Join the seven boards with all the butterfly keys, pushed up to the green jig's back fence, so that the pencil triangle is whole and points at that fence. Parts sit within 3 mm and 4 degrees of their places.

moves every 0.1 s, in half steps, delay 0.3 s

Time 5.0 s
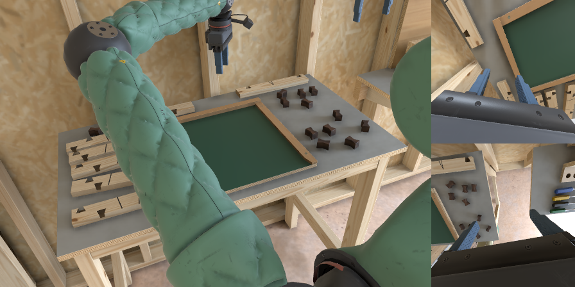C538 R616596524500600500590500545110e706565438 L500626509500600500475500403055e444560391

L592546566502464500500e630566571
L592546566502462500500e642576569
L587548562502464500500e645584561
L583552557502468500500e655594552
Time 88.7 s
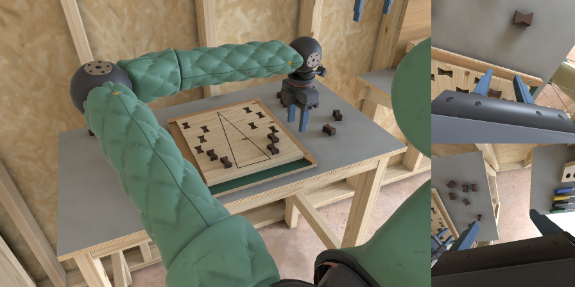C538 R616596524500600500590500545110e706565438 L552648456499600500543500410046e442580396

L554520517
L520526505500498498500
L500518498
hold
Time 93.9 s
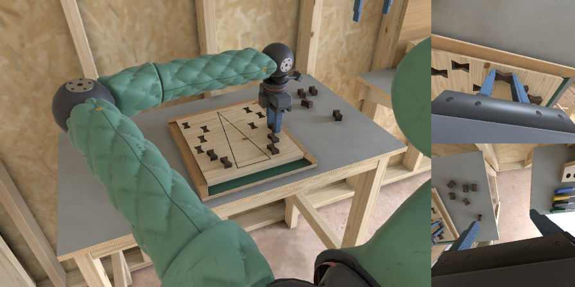C538 R615596524500600500590500545110e706565438 L534654462500600500534500406033e430586390

L554466521502512500500
L598482537500522500503e592498566
L619496545500526500500
L621496548502526500500
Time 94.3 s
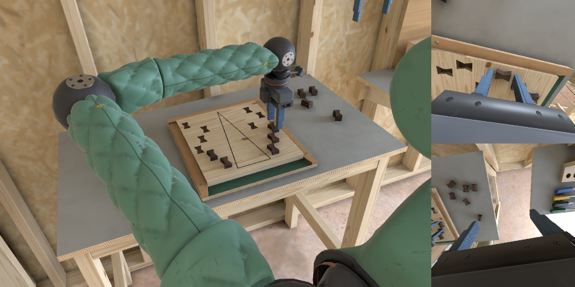C538 R615595524500600500590500545110e706565438 L536649463500600501533500406043e431584390

L619498545502526500500
L617496545500526500500
L615498545500524500500
L610502540502524498500
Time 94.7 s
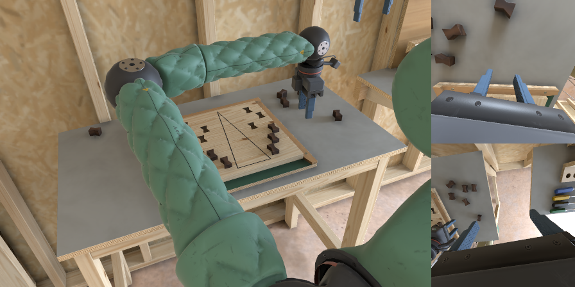C538 R616596524500600500590500545110e706565438 L559648472500600500517500401046e452583404

L573518526502516498500
L531532510502506500500
L504524502502502500500
hold
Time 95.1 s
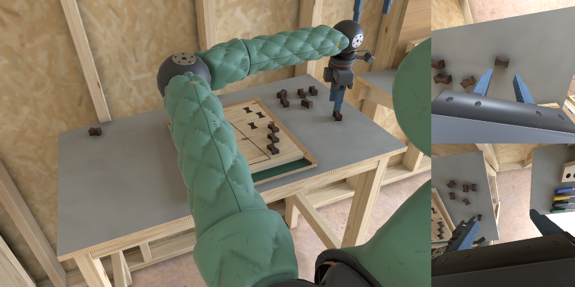C538 R615596524500600500590500545110e705565438 L586649483500600500496500400046e477586414

hold
hold
L501506496500498500500
L499516496500496498500
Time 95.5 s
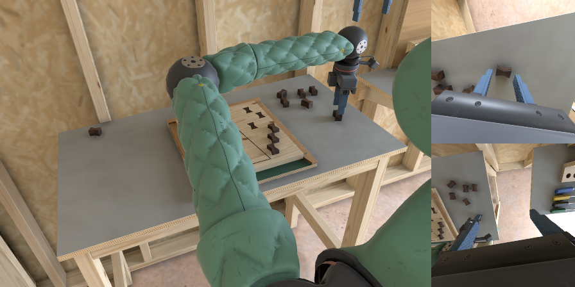C538 R615596524500600500590500545110e705565438 L588654484500600500495500400046e481589416

L498522498
L498520498500498500460
L498510498500500500460
L498500498500500500460
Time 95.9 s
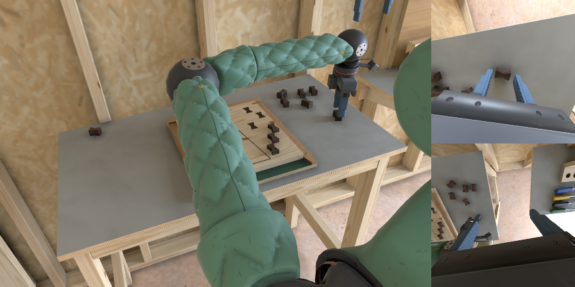C538 R616596524500600500590500545110e705565438 L588656483500600500496500400046e481590416

L499498496500500500490
L501494496500500500490
L500476498500500500490
L494454497
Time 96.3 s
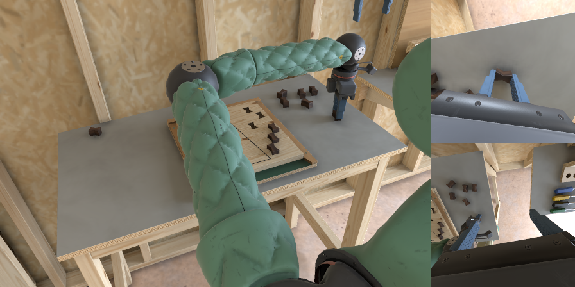C538 R615596524500600500590500545110e705565438 L588659484500600500497500400033e481592416

L467436490500496502500
L434430481500490502500
L401454473498484502500
L379484470498480504500e415490467
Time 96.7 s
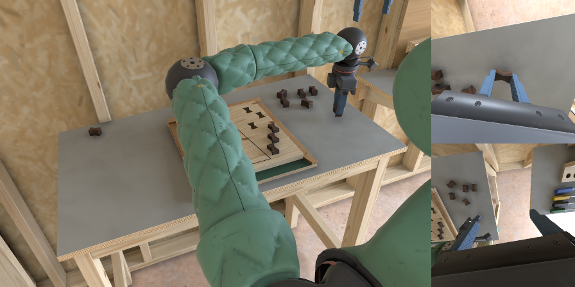C538 R615596524500600500590500545110e705565438 L587653483500600500497500400033e481590416

L371498469496480503500e412496463
L371500467496480503500
L373502468495480505500
L373500468495480505500
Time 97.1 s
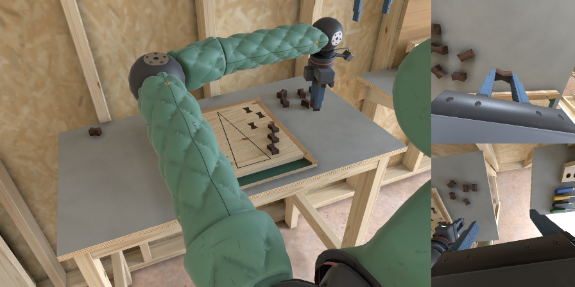C538 R615595524500600500590500545110e705565438 L564645478498600499509499400033e464583409

L371500467496478503500
L381500471498480504500
L404500476498486504500e449502461
L438498484498490502500
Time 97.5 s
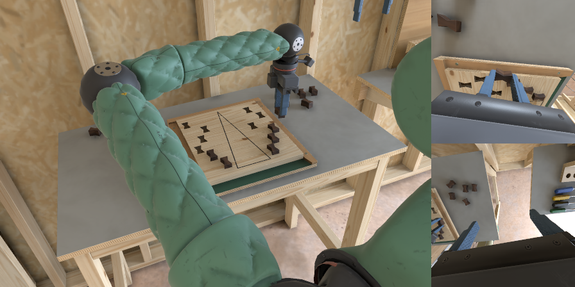C538 R615596524500600500590500545110e706565438 L537646472496600495525496403033e442582397

L471496490
hold
L500496498500500502500
hold
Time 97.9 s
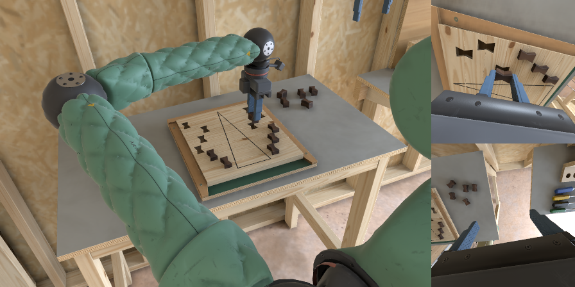C538 R615595524500600500590500545110e706565438 L519647468495600493535495406033e429581387

L498500498
L499512496
L499524496
L500522498
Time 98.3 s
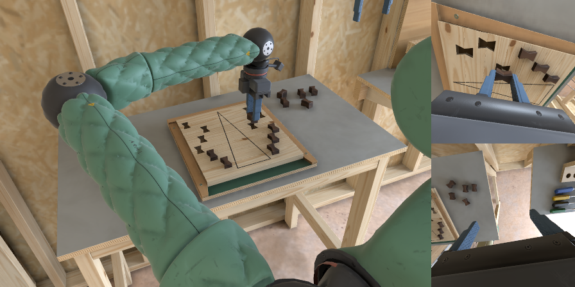C538 R615596524500600500590500545110e706565438 L519647468494600493535495406033e428581387

L500514498
L504504499
L506500501
L502502502
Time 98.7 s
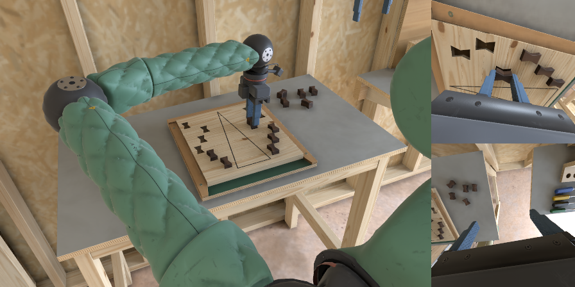C538 R615596524500600500590500545110e706565438 L518651468494600493535495406033e428583387

L499502504
L498502500505500495500
L498504498511500491500
L497508496513500492500
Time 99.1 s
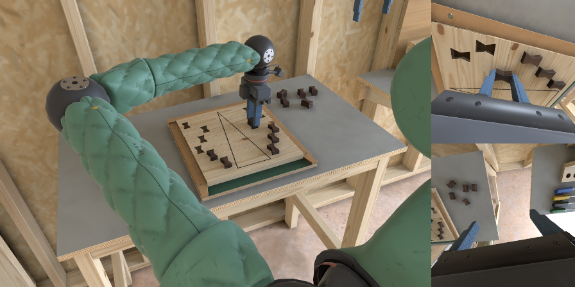C538 R615596524500600500590500545110e706565438 L519652469494600492535495406033e429584388

L499508496509500493500
hold
L498500498
hold
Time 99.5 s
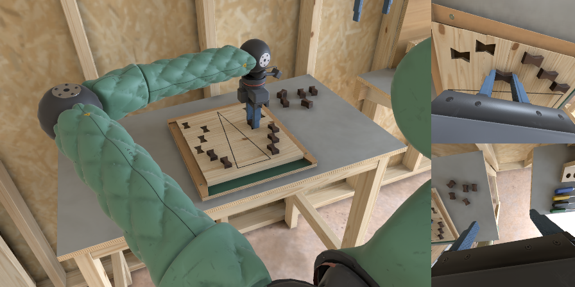C538 R615596524500600500590500545110e706565438 L519653468498600498534499406033e425586386

hold
L498498498502500500510
hold
L498496498
L498492498
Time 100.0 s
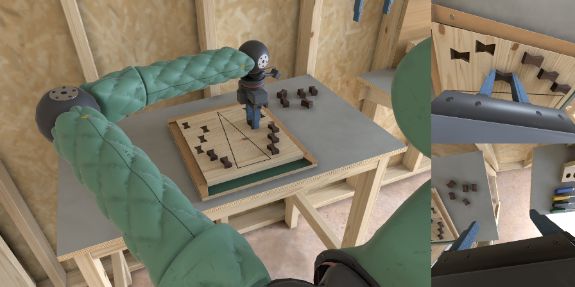C538 R615596524500600500590500545110e706565438 L519654468500600500534500406033e424587385

L500478498
L508466501500498500500
L535470523500492500500
L567480547500488500503e575494562
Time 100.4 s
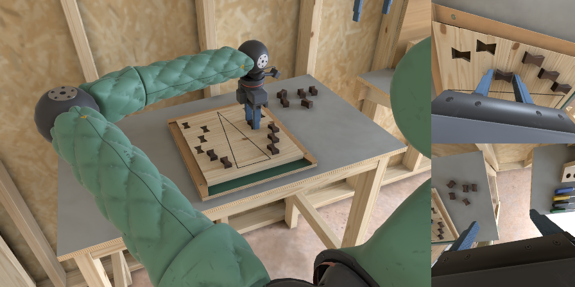C538 R615596524500600500590500545110e706565438 L518654468500600500535500406043e424587384

L587492562500486500500e594496572
L594496566500484500500e602506573
L592498566502482500500
L589496564502482500500
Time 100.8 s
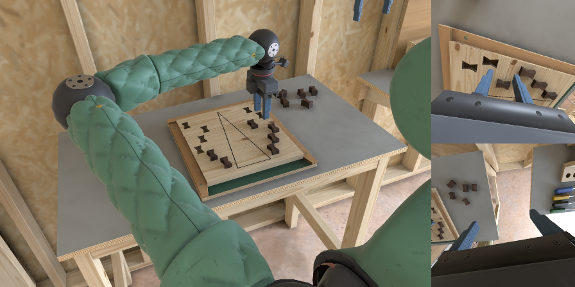C538 R615595524500600500590500545110e706565438 L528648476500600500540500408046e431584390

L590496566502484500500
L592498566502484500500
L591502564502484500500
L578508554502486498500
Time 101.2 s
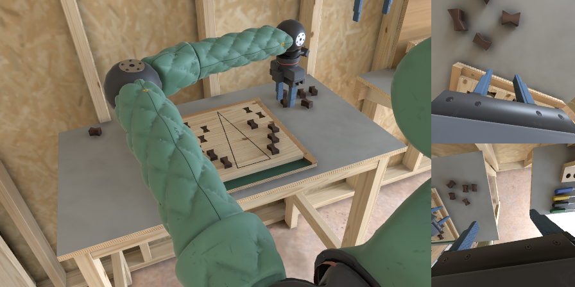C538 R615596524500600500590500545110e706565438 L548648490500600500552500414046e452584403

L550520535502490498500
L517526512
L498518500
hold
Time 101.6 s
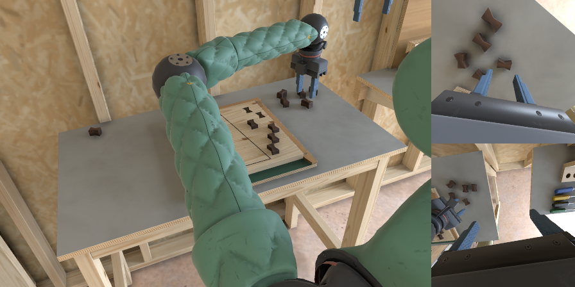C538 R615596524500600500590500545110e705565438 L565650502500600500560500420046e474586413

L500496498500500500500
L500496498
L500498498
L498508498
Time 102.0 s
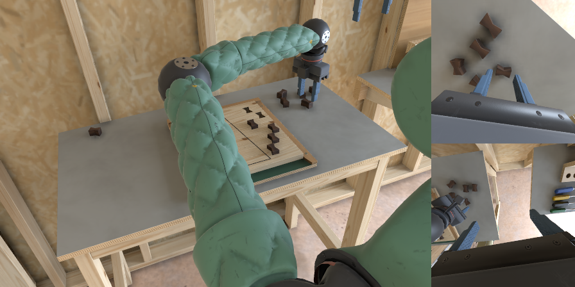C538 R615595524500600500590500545110e705565438 L568654504500600500562500421046e477589415

L499516496
L499520496
L500520498500500500460
L500510498500500500460
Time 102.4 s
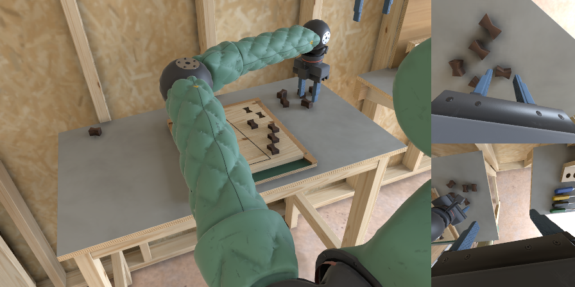C538 R615596524500600500590500545110e706565438 L568655504500600500562500421046e478589415

L499502496500500500460
L499496496500500500460
L499496496500500500490
L500498498500500500490
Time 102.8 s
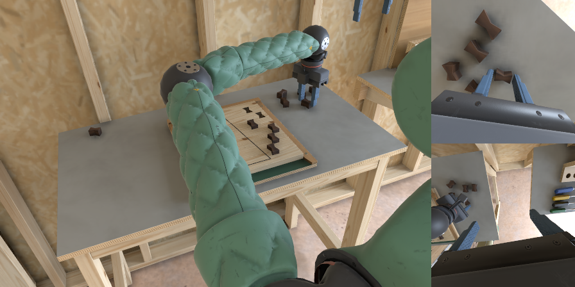C538 R615596524500600500590500545110e705565438 L568659505500600500562500421034e478592415

L498494498500500500490
L498480498
L497462496
L481438488500504500500
L461424477498510502500
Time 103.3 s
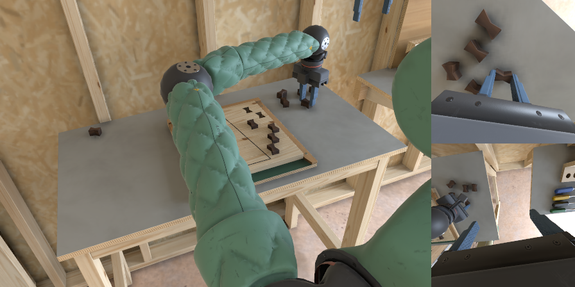C538 R615596524500600500590500545110e705565438 L568659504500600500562500421033e478592415

L430446461496514501500
L408482448494520501500
L394500444494522503500e419504468
L394502444494522503500e424504466
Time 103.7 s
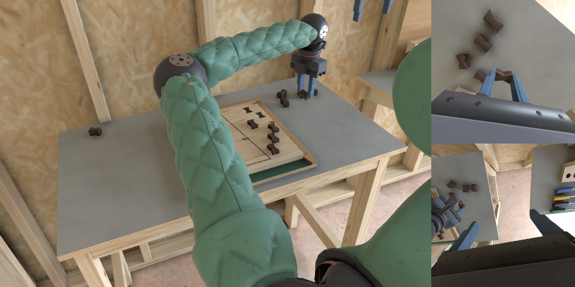C538 R615596524500600500590500545110e705565438 L565650503500600500560500420033e474586413

L396502442494522503500e424504462
L404502445494520503500
L429500459496514503500
L453500474496510503500
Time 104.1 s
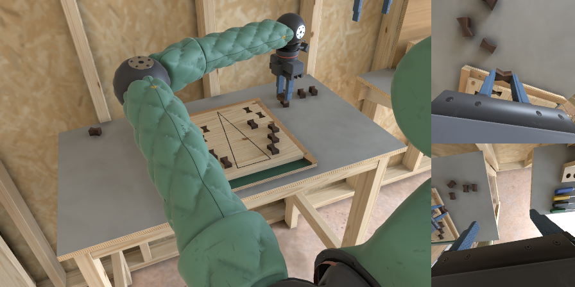C538 R615596524500600500590500545110e706565438 L543646492497600496546498411033e454583404

L477498487
hold
hold
hold
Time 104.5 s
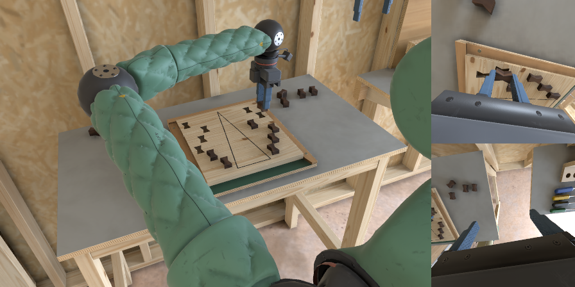C538 R615595524500600500590500545110e706565438 L527647483494600493535495406033e441583397

L501512496
L501528496
L500526498
L500514498
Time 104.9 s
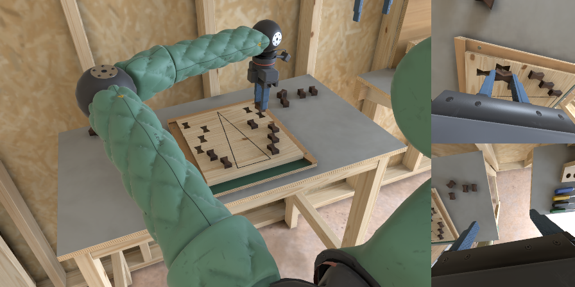C538 R615596524500600500590500545110e706565438 L526647483494599492535495406033e440583396

L502504498
L504498499
L504498502
L499500504502500498500
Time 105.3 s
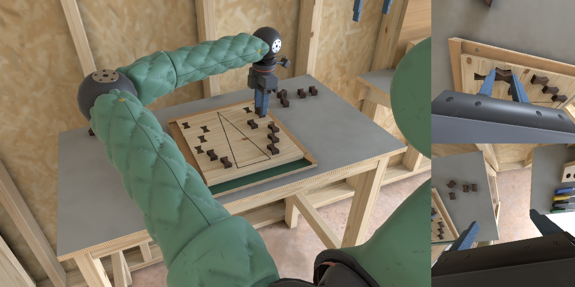C538 R615596524500600500590500545110e706565438 L526652483494600492535495406033e440586397

L496502499507500495500
L494504497511500493500
L495506495511500493500
L497506496509500493500
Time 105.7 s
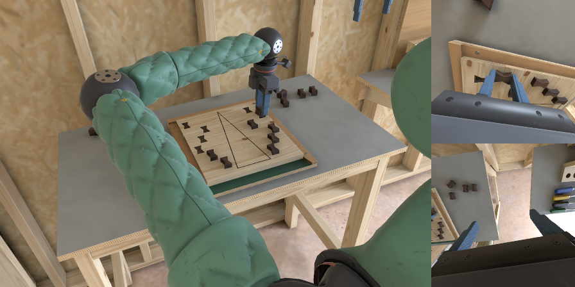C538 R615596524500600500590500545110e706565438 L527652483494600493535495406033e441586397

L499502496
hold
hold
hold
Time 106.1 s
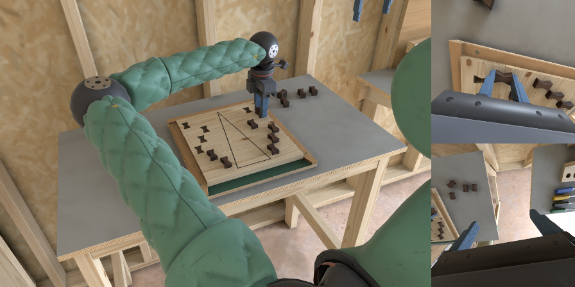C538 R615596524500600500590500545110e706565438 L526654483499600500534500406033e436588395

hold
L498488498
L498482498498500500500
L499484496489500507500
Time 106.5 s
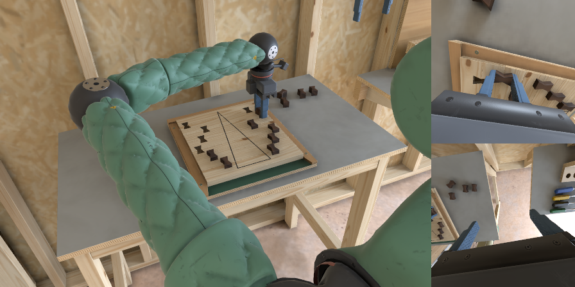C538 R615596524500600500590500545110e706565438 L526654483500600500534500406033e436588394

L499490494482500514500
L501496494484500514500
L499500496491500509500
L499504496496500503500
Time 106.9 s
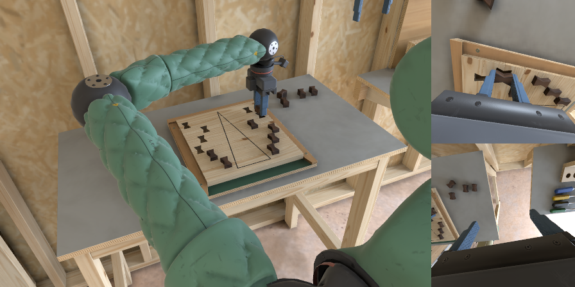C538 R615595524500600500590500545110e706565438 L526652483497600495534496406033e437587395

L498504498
L502502500
L506500501
L504500502
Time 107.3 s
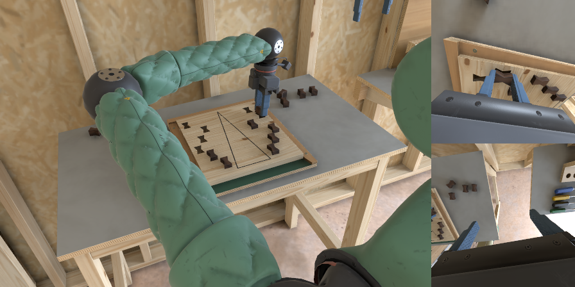C538 R615596524500600500590500545110e706565438 L526653482491599488535492407033e442586398

L499500504502500500500
L498502500509500493500
L498504498516500488500
L496508498516500486500
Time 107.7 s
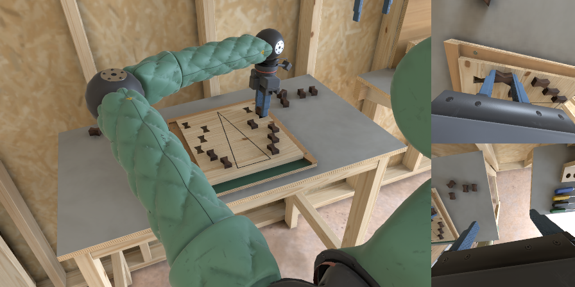C538 R615596524500600500590500545110e706565438 L527654483491599488535492407033e443586399

L497510496513500490500
L499508496509500495500
hold
L500504498500500500500
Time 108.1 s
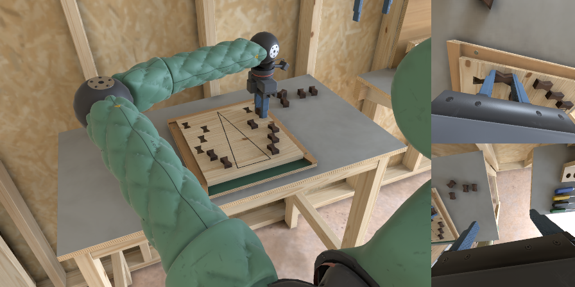C538 R615595524500600500590500545110e706565438 L526654483498600497534498406033e438588396

hold
L500504498500500500510
L498502498
L499500496
L499498496
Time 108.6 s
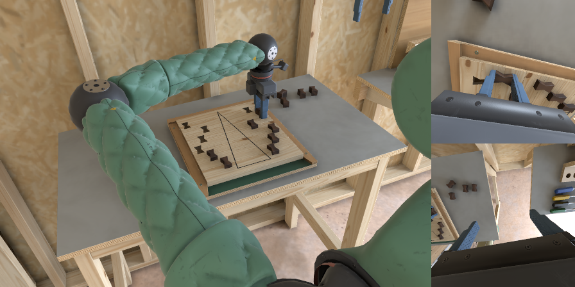C538 R615596524500600500590500545110e706565438 L526655483500600500534500406033e436589394

L499496496
L498492498
L498488498
hold
